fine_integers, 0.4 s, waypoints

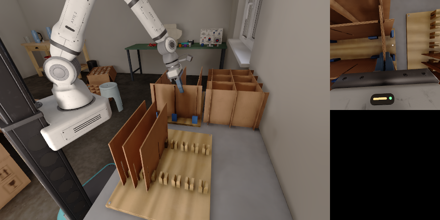R 424 -359 175, 10 -29 -95, -95 -32 0, 3. Base. Camera -224 -718 502, 69 51 -52, 56 -82 -6
42365,-35913,17481,23869,-17118,3807,263,0,0,0

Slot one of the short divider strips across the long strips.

42320,-35880,16963,23874,-17111,3814,0,-6,0,-2
